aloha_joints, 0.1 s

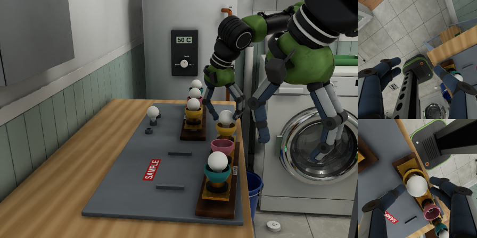R joints -37 -6 90 -25 -71 -114, 366 -31 136, -20 8 -98, -90 38 21, 49, tips 0 -33 145, 12 33 147, -12 33 146. L joints 66 -7 111 42 -108 91, 277 485 271, 0 0 -100, 81 -59 0, 67, tips 0 43 145, 12 -42 147, -12 -41 147. Torso joints 841. Base. Camera 373 971 470, 12 -94 -33, -99 -13 -1
[1.145, -0.117, 1.939, 0.725, -1.890, 1.580, 0.53, 0.000, 0.043, 0.145, 0.012, -0.042, 0.147, -0.012, -0.041, 0.147, -0.641, -0.112, 1.568, -0.440, -1.231, -1.997, 0.39, 0.000, -0.033, 0.145, 0.012, 0.033, 0.147, -0.012, 0.033, 0.146, 0.841, 0.000, 0.000, 0.000]

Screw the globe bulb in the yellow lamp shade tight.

[1.145, -0.117, 1.939, 0.725, -1.890, 1.580, 0.54, 0.000, 0.043, 0.145, 0.012, -0.042, 0.147, -0.012, -0.042, 0.147, -0.618, -0.134, 1.591, -0.260, -1.030, -2.567, 0.39, 0.000, -0.033, 0.145, 0.012, 0.033, 0.147, -0.012, 0.032, 0.146, 0.841, 0.000, 0.000, 0.000]
